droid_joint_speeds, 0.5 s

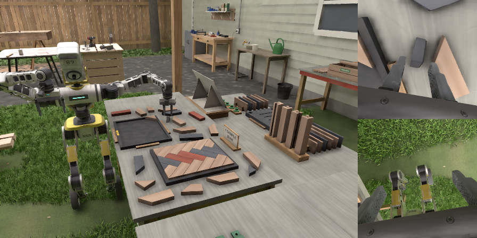R joints 135 34 -104 98 -52 98 -118, 382 -131 237, 0 0 -100, 0 -100 0, 110. L joints 68 115 -68 101 -80 90 141, 226 580 59, 0 0 -100, 45 89 0, 38. Torso joints 283. Base. Camera 1791 87 749, -86 32 -41, 35 94 -1

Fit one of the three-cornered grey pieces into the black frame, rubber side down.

[0.00, 0.00, 0.00, 0.00, 0.00, 0.00, 0.00, 0.00, 0.04, -0.02, -0.20, 0.02, -0.06, -0.17, 0.00, 0.65, -0.002, 0.000, 0.000, 0.000]
